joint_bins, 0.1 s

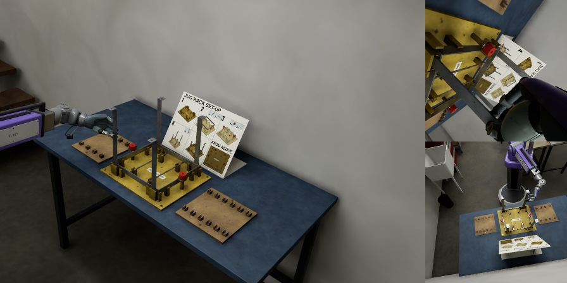R joints -40 78 49 -79 -65 -1, 624 208 202, 44 -89 -13, 85 46 -27, 0, tips 16 41 121, 21 57 122, 4 53 123, -12 54 119, -27 54 107. Torso joints 698. Base. Camera 181 -1306 1105, 46 73 -50, 87 -49 9

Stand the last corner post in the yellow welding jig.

128 127 128 129 128 126 0 128 128 128 128 128 128 128 128 128 128 128 128 128 128 128 128 128 128 128
